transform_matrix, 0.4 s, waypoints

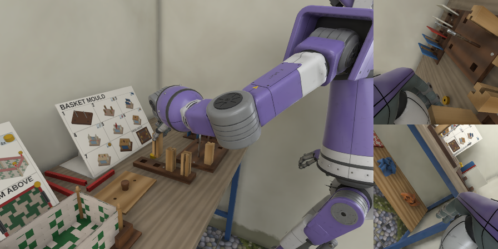R 96 -201 769, 31 -18 -93, 80 58 15, 96, tips 15 -12 123, 21 106 124, 4 106 125, -13 107 122. L 477 390 948, 45 21 -87, -41 91 0, 24, tips 15 -26 124, 24 -65 126, 6 -65 125, -10 -41 59. Base. Camera -193 823 1303, 71 -61 -36, -64 -77 4
right matrix: -0.511 0.801 0.311 0.096 0.796 0.578 -0.182 -0.201 -0.325 0.155 -0.933 0.769; gripper: 0.096; thumb: 0.015 -0.012 0.123; index: 0.021 0.106 0.124; middle: 0.004 0.106 0.125; ring: -0.013 0.107 0.122
left matrix: -0.792 -0.411 0.452 0.477 -0.355 0.912 0.207 0.390 -0.497 0.004 -0.868 0.948; gripper: 0.024; thumb: 0.015 -0.026 0.124; index: 0.024 -0.065 0.126; middle: 0.006 -0.065 0.125; ring: -0.010 -0.041 0.059
base: 0.000 0.000 0.000

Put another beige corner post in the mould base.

right matrix: -0.511 0.801 0.311 0.096 0.796 0.578 -0.181 -0.201 -0.325 0.155 -0.933 0.769
left matrix: -0.786 -0.422 0.451 0.468 -0.369 0.906 0.206 0.332 -0.496 -0.004 -0.868 1.037; gripper: 0.009; thumb: 0.017 -0.043 0.120; index: 0.022 -0.055 0.123; middle: 0.006 -0.058 0.122; ring: -0.010 -0.042 0.056
